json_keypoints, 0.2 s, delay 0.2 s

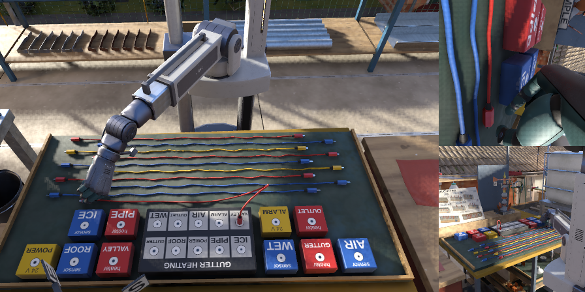R 641 -428 55, 16 -78 -61, 97 24 -5, 5, tips 15 28 122, 16 59 122, 6 36 87, -9 31 78, -18 32 70. Base. Camera 1138 -62 849, -64 4 -77, 7 100 0
{"arm": {"points": [621.8, -334.2, 127.6, 629.2, -430.6, 55.4, 653.4, -424.7, 54.2], "thumb": [15.2, 27.6, 122.1], "index": [16.3, 58.8, 121.5], "middle": [6.0, 36.1, 86.6], "ring": [-8.7, 31.4, 78.4], "little": [-17.8, 32.2, 69.9]}, "base": [0.0, 0.0, 0.000]}

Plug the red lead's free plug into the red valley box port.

{"arm": {"points": [613.1, -337.5, 115.4, 623.6, -433.9, 43.2, 649.8, -426.2, 42.0], "thumb": [15.2, 28.6, 122.1], "index": [15.3, 65.8, 122.5], "middle": [6.0, 35.8, 86.3], "ring": [-8.7, 31.2, 77.6], "little": [-17.6, 32.5, 70.8]}}
